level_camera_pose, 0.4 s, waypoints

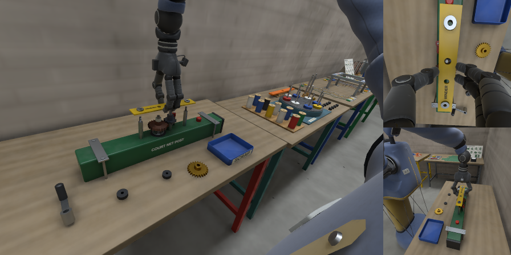R -65 271 606, 0 100 0, 62 0 -79, 34, tips 0 -29 177, 15 28 178, -15 28 178. Camera 472, 6 51 86, 99 -11 0
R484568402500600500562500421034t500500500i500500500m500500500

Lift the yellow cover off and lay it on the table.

R482562386500600500562500421019t500518494i500484495m500486496
